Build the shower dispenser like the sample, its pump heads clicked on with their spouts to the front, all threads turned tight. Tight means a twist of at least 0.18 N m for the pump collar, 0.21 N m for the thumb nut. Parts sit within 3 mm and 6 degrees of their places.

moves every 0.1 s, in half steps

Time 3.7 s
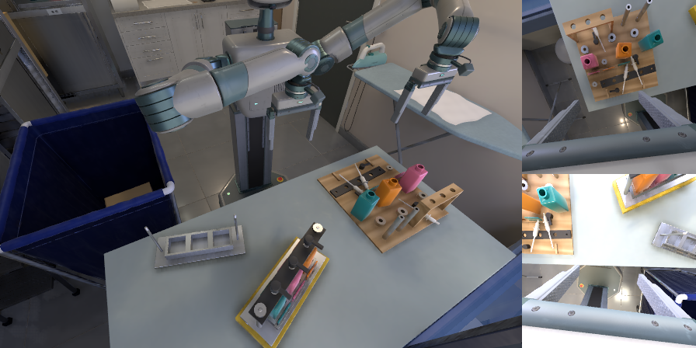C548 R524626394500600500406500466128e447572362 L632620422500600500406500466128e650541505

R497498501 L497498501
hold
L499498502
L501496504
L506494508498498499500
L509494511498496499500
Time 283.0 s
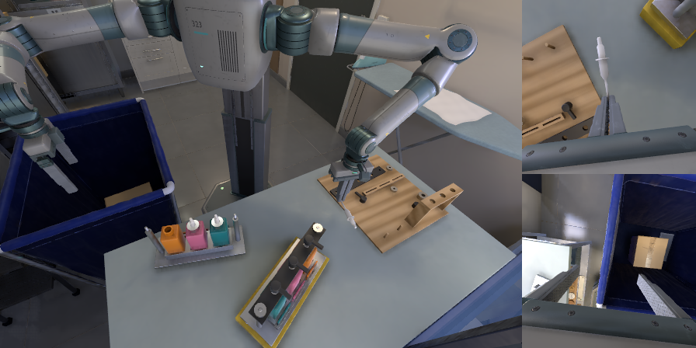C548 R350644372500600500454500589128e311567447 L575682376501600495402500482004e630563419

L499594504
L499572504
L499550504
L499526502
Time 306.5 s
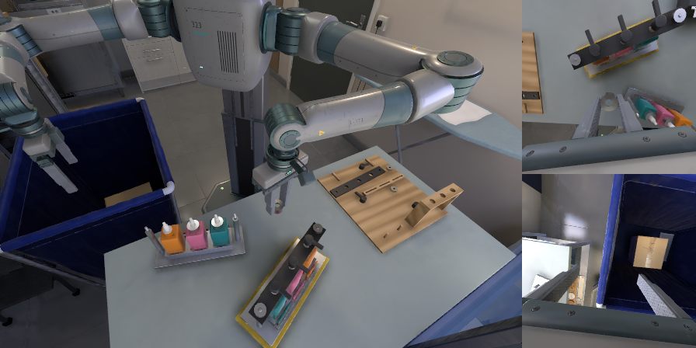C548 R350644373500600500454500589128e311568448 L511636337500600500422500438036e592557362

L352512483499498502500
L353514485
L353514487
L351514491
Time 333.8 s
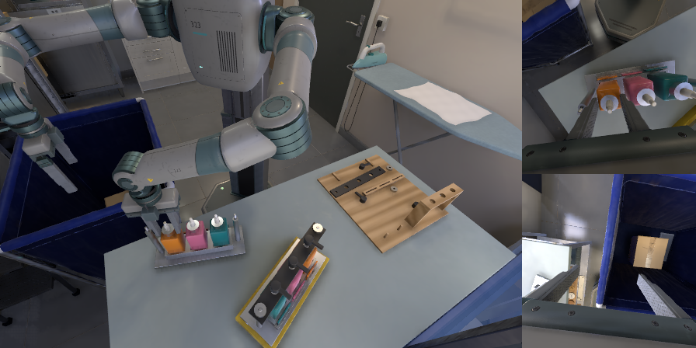C548 R350644373500600500454500589128e311567448 L430665335500600500599500515048e511569340

L506442502
L520408498500496500500e521440494
L541392497500490500500
L579404490500482500500
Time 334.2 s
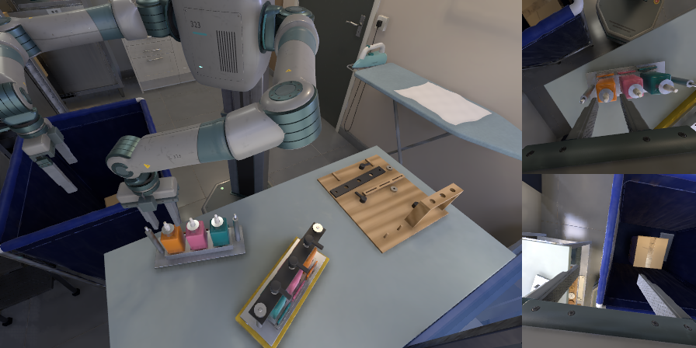C548 R350644373500600500454500589128e311567448 L434652334500600500598500518048e515562339

L614432487500474500514
L638458482500468500500
L650472480502464501500e634480508
Re501498496 L652476478502462501500e638480516
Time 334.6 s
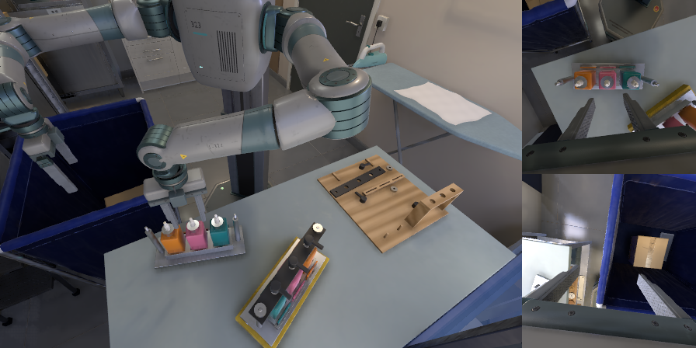C548 R350644373500600500454500589128e311568448 L454645331499600499594501534062e534556339

L652478480501462498500
L652478485501462498500
L653480489501462498500
L655480496500462500500e638492547
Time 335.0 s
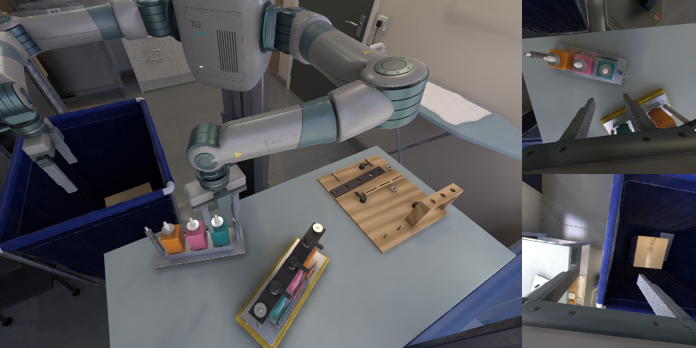C548 R350644373500600500454500589128e311567448 L478641328500600500585500553062e557553343

L655480502500462500500e636492555
L655478509500460500500e631492562
L653478514501460498500e627496569
L653480523501458498500e627496580
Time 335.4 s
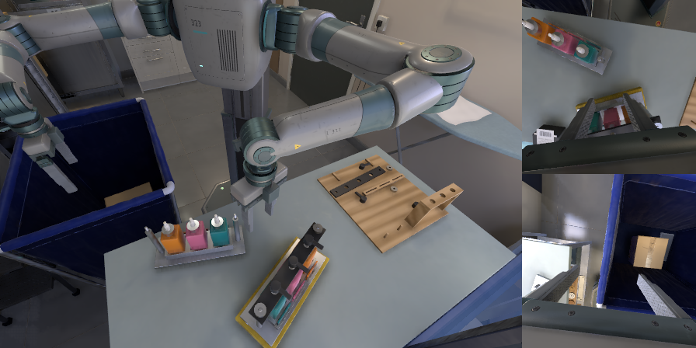C548 R350644373500600500454500589128e311567448 L499639329499600499573501568062e579552353

L651482527501458498500
L649484532500458500500
L647488540502456501500
L646494550503456499500
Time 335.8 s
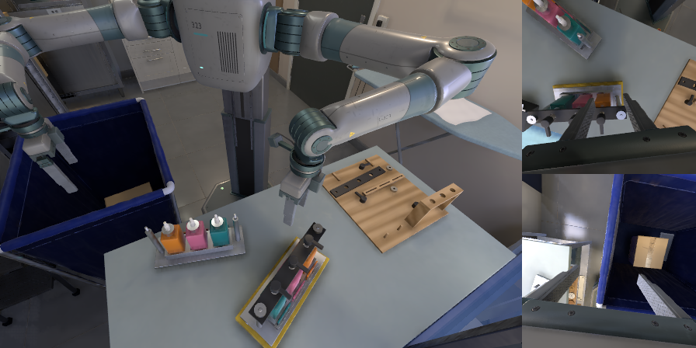C548 R350644373500600500454500589128e311567448 L526636334499600500553501585062e600553368

L643498559501456498500
L638506568501458498500
L633516575501458498500
L624534578500458500500
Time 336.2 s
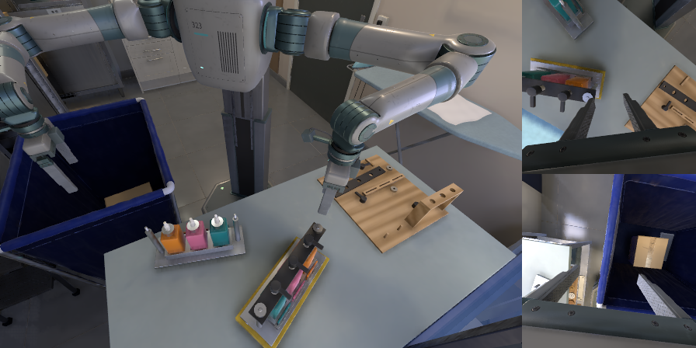C548 R350644373500600500454500589128e311568448 L548638344500600500531501595062e617558389

L616552582501460498500
L609566584501462498500
L603574584501464498500
L598578587500464500500
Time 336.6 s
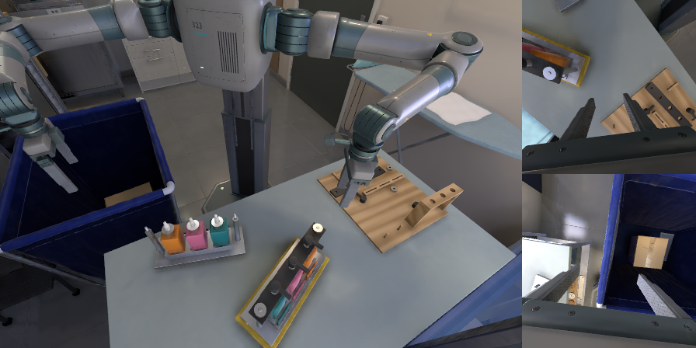C548 R350644373500600500454500589128e311568448 L565648357500600500511500599062e627563410

L595580590500466500500
L590580597500466500500e526518626
L587578600500466500500
L581576605500466500500
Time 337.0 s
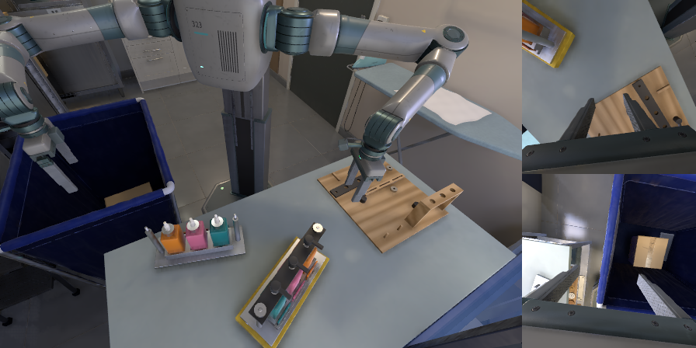C548 R350644373500600500454500589128e311567447 L580661371499600500492500600062e632566430

L576576609500468500500e509506621
L575574611501468498500e504504617
L575574613501468498500e499502613
L575574611500468500500e493504611
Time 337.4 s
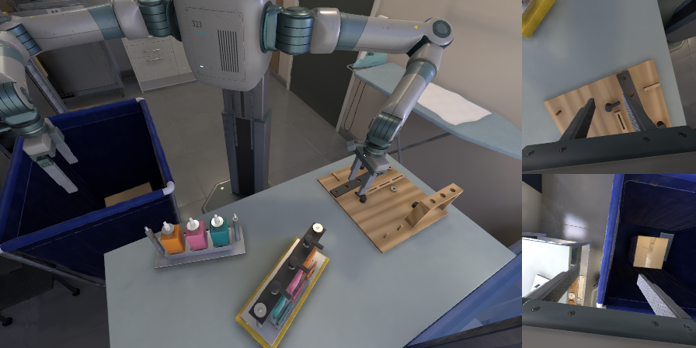C548 R350644373500600500454500589128e311567447 L592673388500600500474500597062e633566450

L575574613500468500500e488506608
L575574611500468500500e485508604
L572572608500468500500e482508593
L562562594500472500500e483508579
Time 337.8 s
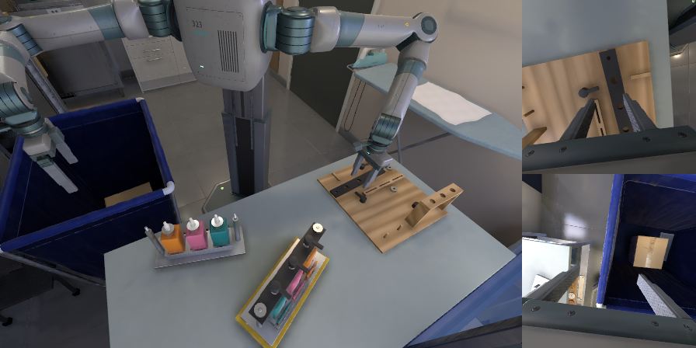C548 R350644373500600500454500589128e311567447 L604685405499600500458500591062e631567467

L549548575500478500500e484510562
L531530548e490506537
hold
L507504511501498498500
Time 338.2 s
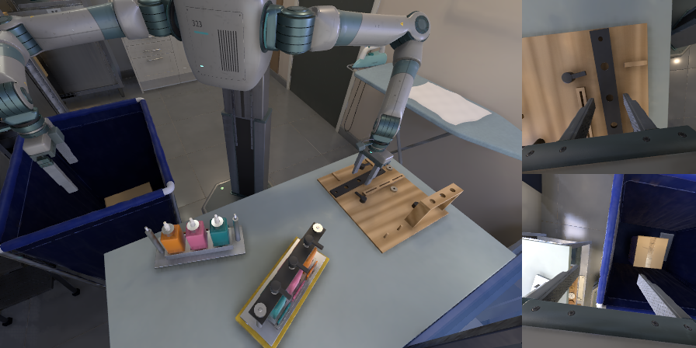C548 R350644373500600500454500589128e311567447 L609690412499600500451500587062e629568475

hold
hold
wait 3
L497500501
L496500501
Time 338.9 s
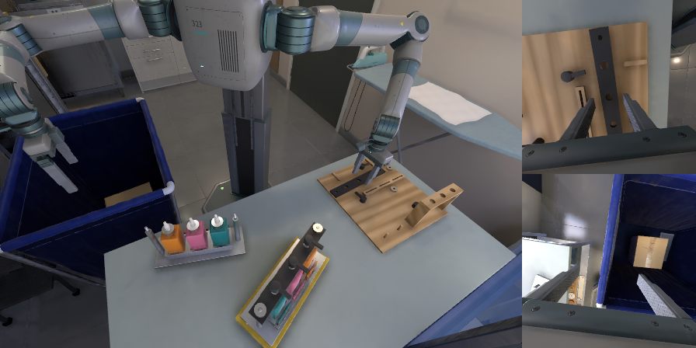C548 R350644373500600500454500589128e311567447 L609691413500600500451500587062e629568475

hold
L497498501
hold
hold
L501512504
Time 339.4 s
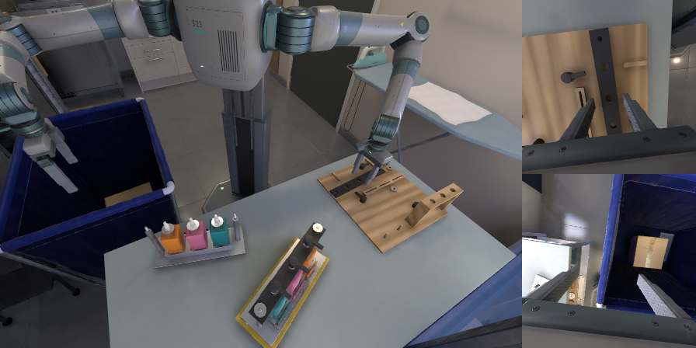C548 R350644373500600500454500589128e311567447 L609691413500600500451500587062e629568474

L501524504
L501532503
L500528500
L499520502
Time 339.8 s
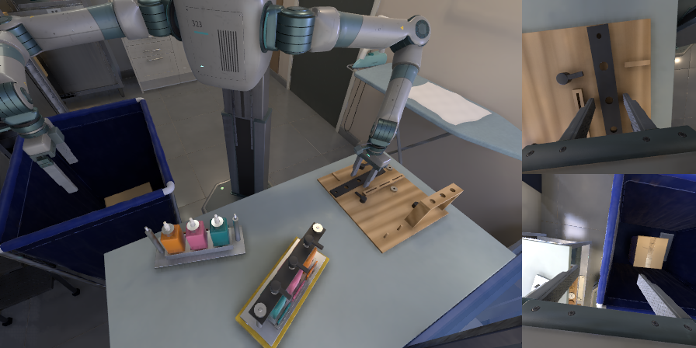C548 R350644373500600500454500589128e311567447 L609695413500600500451500587062e629571473

Le498514499
hold
L499498502500500500469
hold
